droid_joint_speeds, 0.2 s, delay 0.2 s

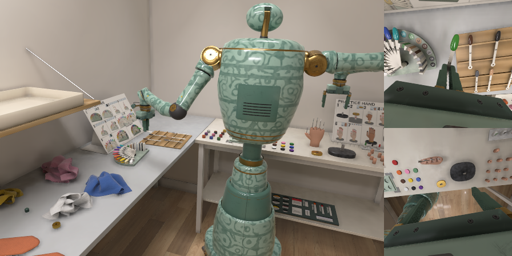R joints 13 95 -23 121 115 -91 57, 319 -439 292, 0 0 -100, 0 -100 0, 110. L joints -22 23 64 94 77 -125 55, 87 632 114, 1 1 -100, 91 -41 0, 7. Torso joints 447. Base. Camera -1342 18 654, 92 21 -32, 23 -97 2

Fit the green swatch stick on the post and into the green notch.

[-0.01, -0.02, 0.00, 0.00, -0.01, -0.01, 0.01, 0.00, -0.27, -0.08, 0.37, -0.30, 0.03, 0.25, -0.96, 0.96, 0.005, 0.000, 0.000, 0.00]
